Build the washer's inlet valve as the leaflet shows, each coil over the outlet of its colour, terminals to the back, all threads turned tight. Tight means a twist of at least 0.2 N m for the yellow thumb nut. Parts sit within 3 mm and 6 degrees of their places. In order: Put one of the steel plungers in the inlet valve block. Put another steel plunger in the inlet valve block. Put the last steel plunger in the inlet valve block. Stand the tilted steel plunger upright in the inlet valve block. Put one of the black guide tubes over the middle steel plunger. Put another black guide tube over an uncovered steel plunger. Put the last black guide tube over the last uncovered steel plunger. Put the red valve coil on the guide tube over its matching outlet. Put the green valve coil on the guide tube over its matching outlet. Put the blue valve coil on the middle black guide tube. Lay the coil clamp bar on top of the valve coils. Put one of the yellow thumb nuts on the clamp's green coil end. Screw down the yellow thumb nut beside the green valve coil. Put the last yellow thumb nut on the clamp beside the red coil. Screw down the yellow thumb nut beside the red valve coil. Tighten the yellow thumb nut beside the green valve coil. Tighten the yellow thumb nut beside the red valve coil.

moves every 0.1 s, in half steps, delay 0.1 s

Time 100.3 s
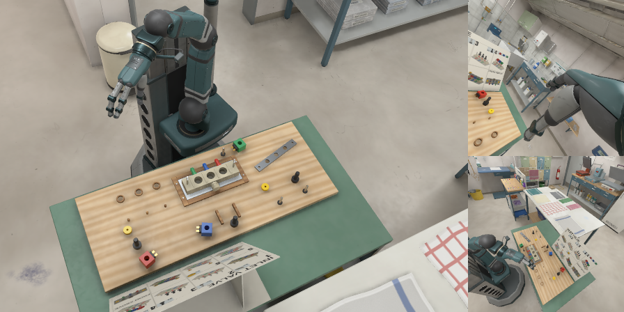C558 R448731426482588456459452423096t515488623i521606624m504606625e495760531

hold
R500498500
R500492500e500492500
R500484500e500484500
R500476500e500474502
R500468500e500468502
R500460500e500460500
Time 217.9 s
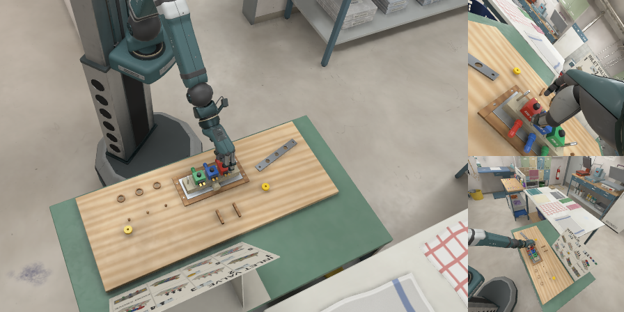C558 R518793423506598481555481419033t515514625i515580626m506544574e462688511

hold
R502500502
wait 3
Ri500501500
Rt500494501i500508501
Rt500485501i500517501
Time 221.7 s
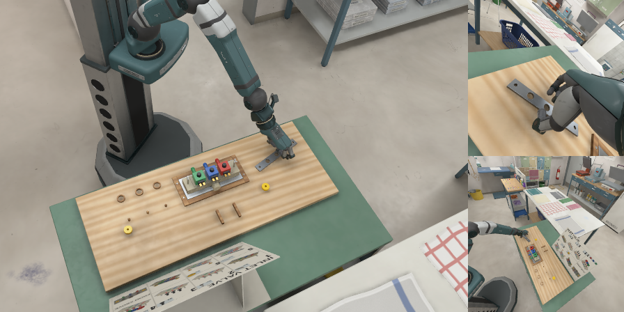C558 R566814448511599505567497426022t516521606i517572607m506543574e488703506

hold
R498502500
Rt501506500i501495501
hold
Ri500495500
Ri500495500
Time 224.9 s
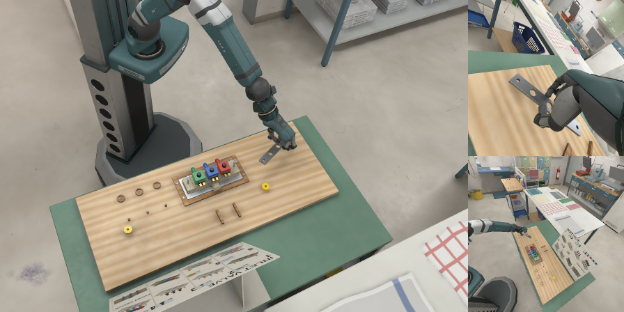C558 R562796445501600496577496437012t518528607i518564608m506545563e480695511

R418472444502520500500
R407482443502522500500
R402488444502522500500
R402486446500522498500
R399488451500522498500
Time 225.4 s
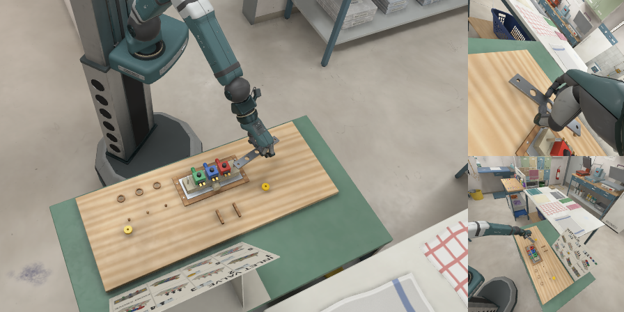C558 R540790432502600497564497423012t518528607i518564608m506545563e470691510

R397486453502524500500
R396488457502524500500
R400490465500522500500
R418500473500516500500
R441510482500512500500
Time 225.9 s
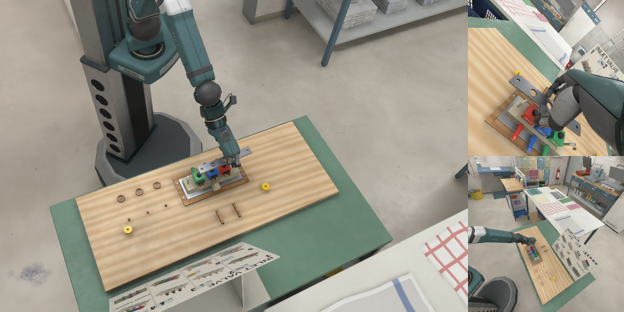C558 R515787421503600498547496412012t518528607i518564608m506545563e460688511

R469510488
hold
R496500499
hold
hold
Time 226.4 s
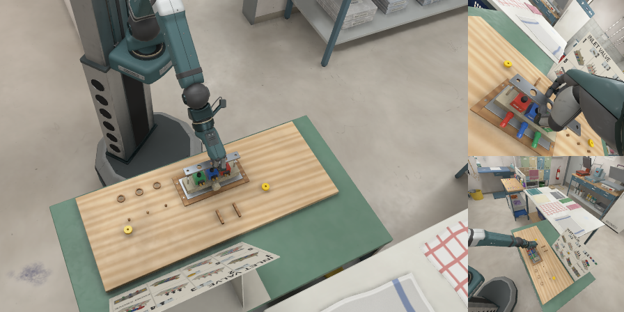C558 R510789420503600497544497410012t518528607i518564608m506545563e459688510

R500498500500500500500
R500502500
R500510500502502500500
R500518500504504499500
R500520498504504499500
R500516498
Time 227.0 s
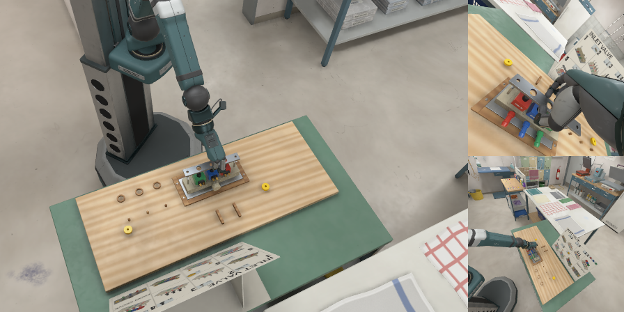C558 R510792420503600500542498409012t518528607i518564608m506545563e460689508

R500506500
hold
hold
hold
R500504500502500502500
R500510500
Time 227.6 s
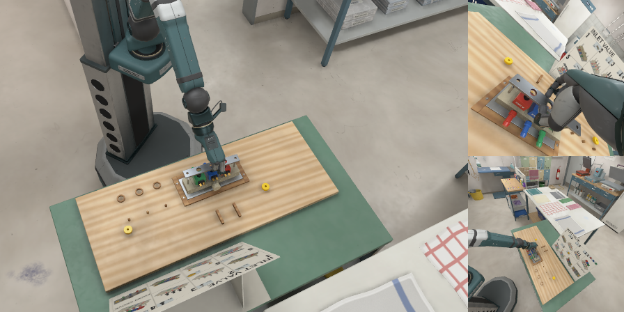C558 R510793420503600500542499409012t518528607i518564608m506545563e461689508

R502512500
R500510500
R500506500
R500502500
hold
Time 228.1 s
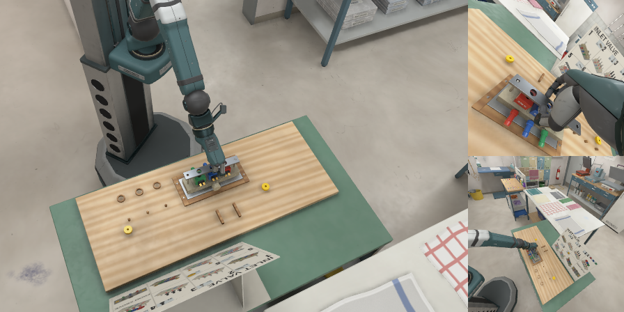C558 R510795420503600501542500409012t518528607i518564608m506545563e461690506

hold
R498506500
R498512500
R498514502
R500512502
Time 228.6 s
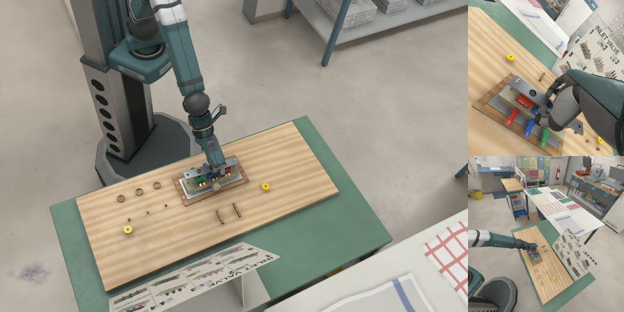C558 R510797420503600501542500409012t518528607i518564608m506545563e462690506

hold
hold
R500502500
R500496500
R500490498500498502500
R500486498498496502500
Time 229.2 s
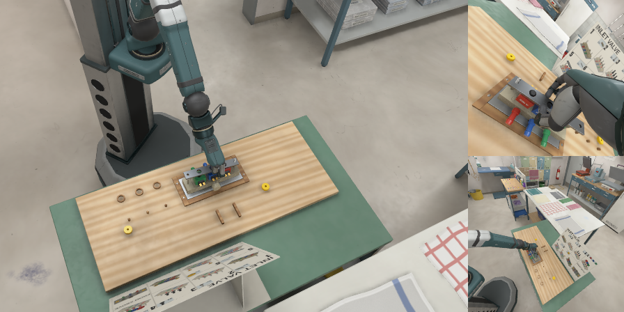C558 R510797420502600501542500409012t518528607i518564608m506545563e461690506

R500490498498496502500
hold
hold
hold
R500502500
R500504500500498500500
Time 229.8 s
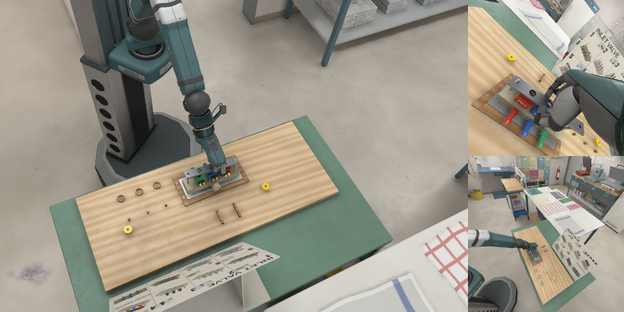C558 R510796420501600500544500410012t518528607i518564608m506545563e461690506

R500506500
R500506500
R500506500500500500500
R500506500
R500504500
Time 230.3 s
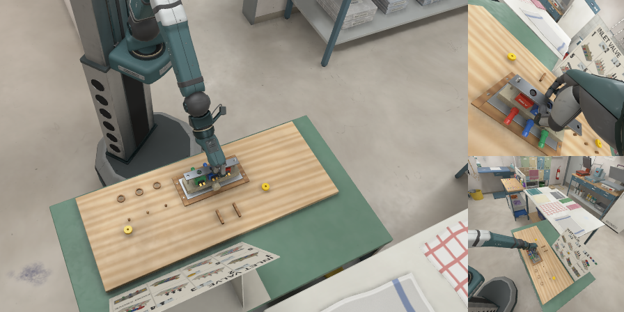C558 R510797419501600500545500410012t518528607i518564608m506545563e462690505

R500504500
hold
R500502500
hold
hold
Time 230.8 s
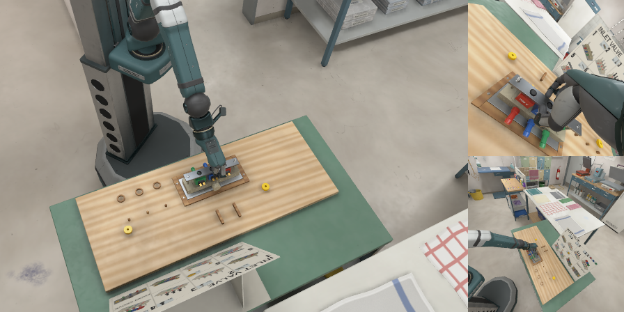C558 R510798419501600500545500410012t518528607i518564608m506545563e462691505

hold
R500502500
R500504500
R498506500
R498504500
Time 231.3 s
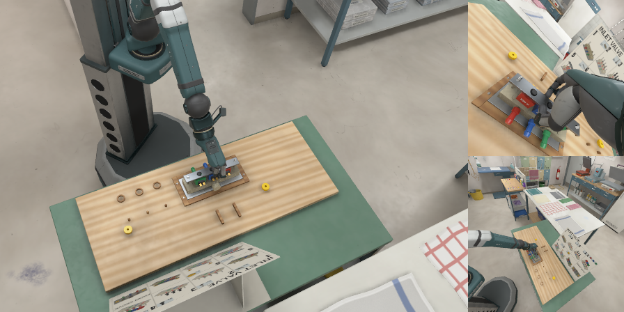C558 R510799420501600500545500410012t518528607i518564608m506545563e462691505

hold
R500502500
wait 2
Rt500504498i501495498
Rt500500501i500499500
Rt500498500i500502500
Rt499495501i499504500
Rt499490500i499511500m500499503
Rt497490500i498511499m500500506
Rt499495499i499506499m500499507
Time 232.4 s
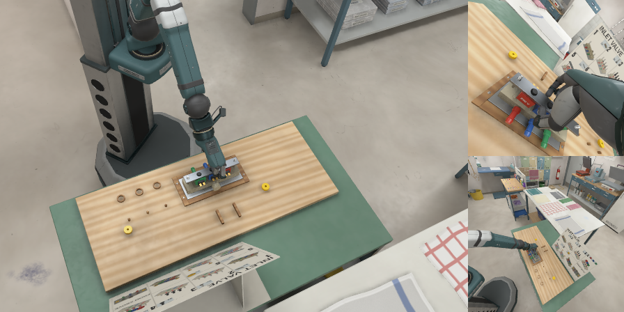C558 R510799420501600500545500410022t517520608i517572608m506544565e462691505

Rt500500499m500500506
R492490493500502500500i500499500m500500505
R477476480500506500500
R463470471500508500500t500501500m500500502
R456480467500510500500
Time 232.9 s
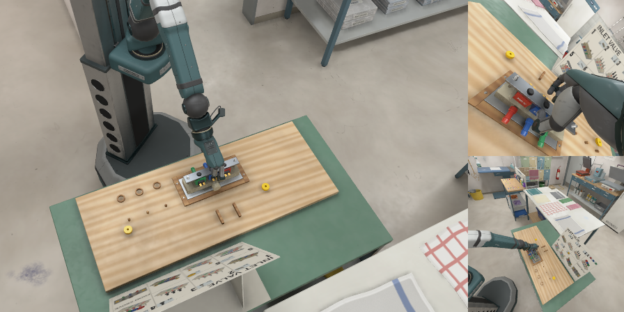C558 R507796417501600500542500409026t517518607i516575607m506544573e460690505

R463490471500508500500
R480498486500504500500
R493500495
hold
hold
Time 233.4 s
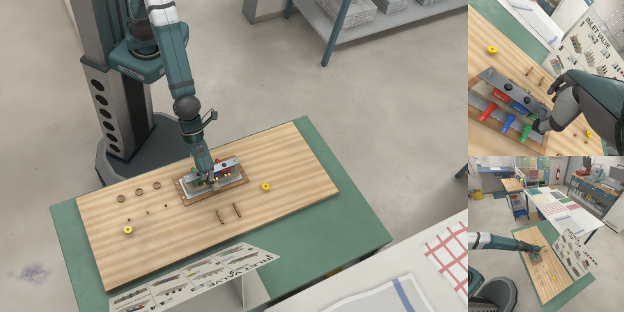C558 R501794413500600500538500407025t516519607i516575607m506544574e459690504

Rt500500501i500501502
Rt501496508i498507510
Rt502486515i498518516
Rt498475515i499524513
Rt499474508i501518506
Rt500483501
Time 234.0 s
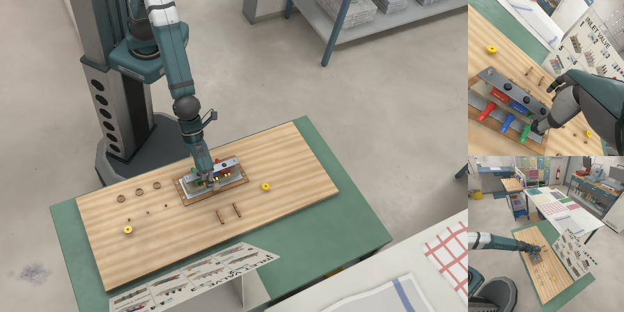C558 R501794412500600500538500407056t516500624i514598624m506544574e459690504

Rt500493499i501505499
Rt499497499
hold
hold
R495478495498500500500t500512502i500488502
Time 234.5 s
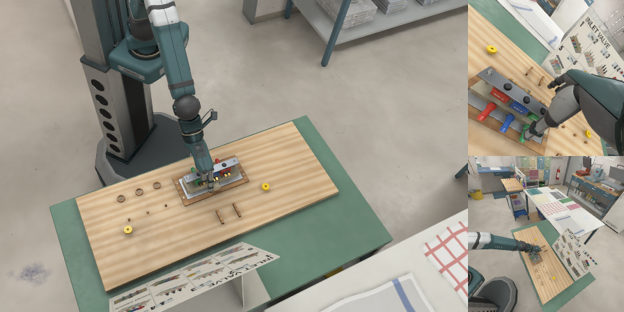C558 R501794413500600500538500407072t516488623i515605624m506544574e459690504

R487458487497498503500t500517502i500482502
R467468464492494508500t500515501i500484501
R448494442487490515500t500511500i500488500
R435514428483488518500t499510500i499489500
R429518430484488520500t499513500i499488500
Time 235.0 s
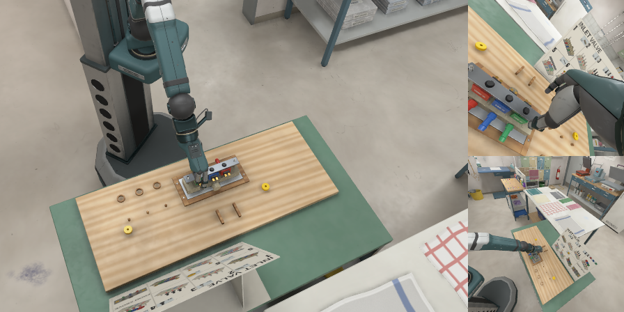C558 R493789403493600493543496410043t516506625i515584626m506544574e456691501

R424516433482488520500t500511500i500495500
R420518436484488520500t500498500
R419518438484490522500t501502499i501494499
R417518440484490522500t500503500i500497500
R412518446484490522500
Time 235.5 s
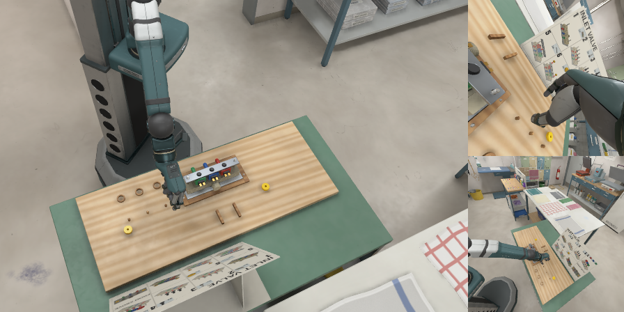C558 R473794386477595477553493416028t515515624i515574625m506544574e452697492

R411518448487492523500t500503500i500497500
R412518452487492523500i500501500
R415518457489494523500i500501500
R434524470491496516500
R457528481494498511500
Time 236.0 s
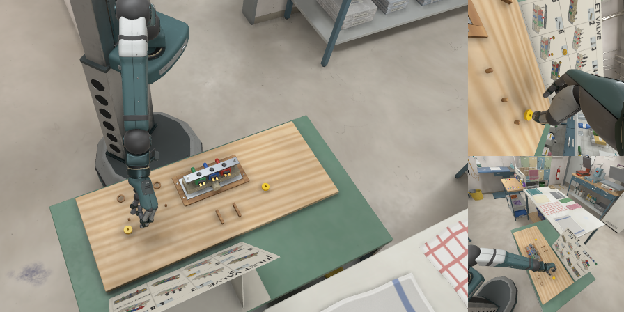C558 R450799373461585465560495420024t516520624i515574625m506544574e446703484

R477520491
hold
hold
hold
R500518502
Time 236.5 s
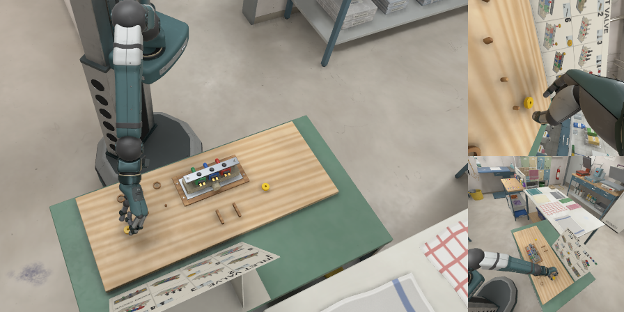C558 R446802371458583463561496421024t516520624i515574625m506544574e445705482

R502534502
R502540502500498500500
R502534500
R500522500
R500508500500500500500
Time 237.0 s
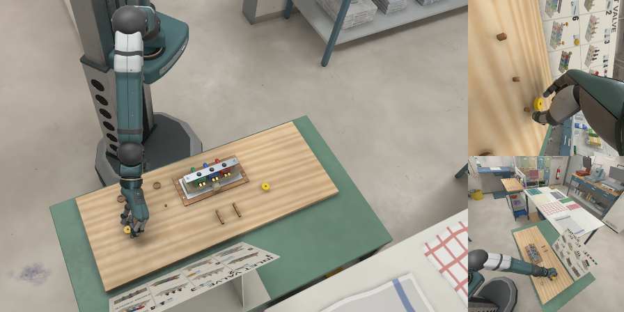C558 R447810371458583463561496421024t515520624i515574625m506544574e445709479

hold
Rt500512500i500488500
hold
Rt500512500i500487500
Rt501500500i500498500
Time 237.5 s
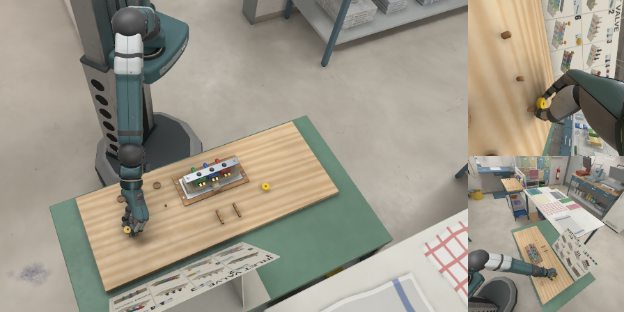C558 R446810371458583463561496421011t514528625i515565626m506544574e445709479

Rt501503498i501495498
Rt502507498i502491497m500500497
Rt501510497
Rt501506499i500496499m500500497
Rt501505499i500497499m500500497
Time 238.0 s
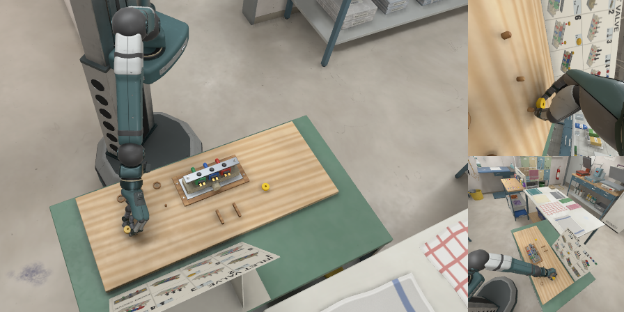C558 R447810371458583463561496421011t515528624i516564625m506544571e445709479

Rm500500497
Rm500500497
hold
hold
R512482508500498500500
R529464518500494500500
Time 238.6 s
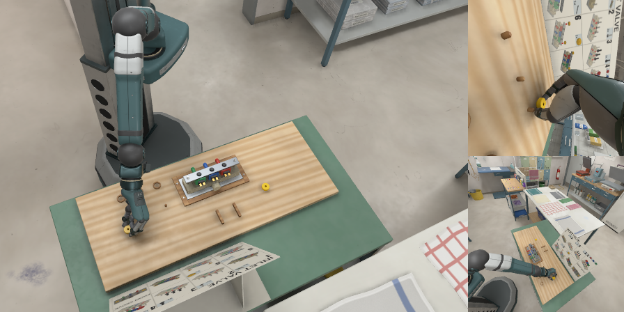C558 R447809372458583463562496421011t515528624i515564625m507544567e445708480

R553456535500490500500
R568464548500488500500
R576468557500486500500
R577468561500486500500t501506499i501495499m500500499
R575466563500486500500i501494498m500500498
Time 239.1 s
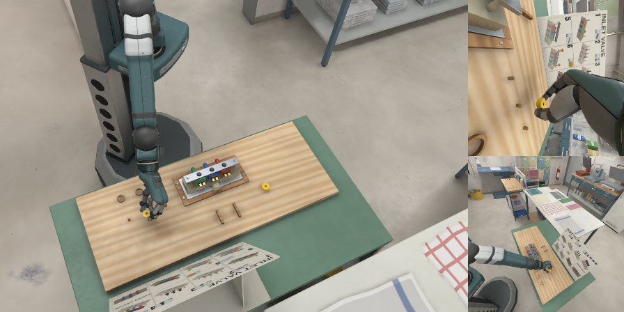C558 R464799384462583458570496429011t515528624i515564625m507544567e451698491

R576466565502484500500t501508498i501492498m500501497
R572466568502484500500t501509498
R570466568502484500500t501510498i501491498m500501498
R565466570502486500500i501490497
R560468569502486500500m500500499
